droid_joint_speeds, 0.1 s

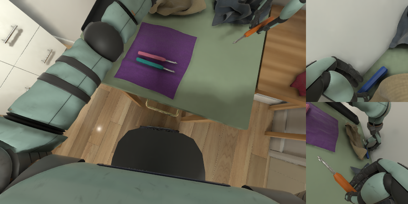R joints 77 89 -35 119 114 -76 35, 560 -231 841, 0 0 -100, 77 64 0, 9, tips 13 27 105, 18 48 105, 4 49 105. L joints 99 11 -28 49 46 -82 52, 784 -46 782, 13 -4 -99, -96 24 -14, 21, tips 13 -22 104, 18 -56 105, 3 -56 105. Torso joints 53. Base. Camera 272 8 1088, 19 8 -98, 12 -99 -6

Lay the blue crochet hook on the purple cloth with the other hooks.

[0.00, 0.00, 0.00, 0.00, 0.00, 0.00, 0.00, 1.00, 0.000, 0.000, 0.000, 0.000, 0.000, 0.000, 0.000, 0.000, 0.000, -0.05, -0.01, -0.02, -0.01, -0.04, 0.06, -0.01, 0.74, 0.000, 0.000, 0.000, 0.000, 0.000, 0.000, 0.000, 0.000, 0.000, 0.000, 0.000, 0.000, 0.00]
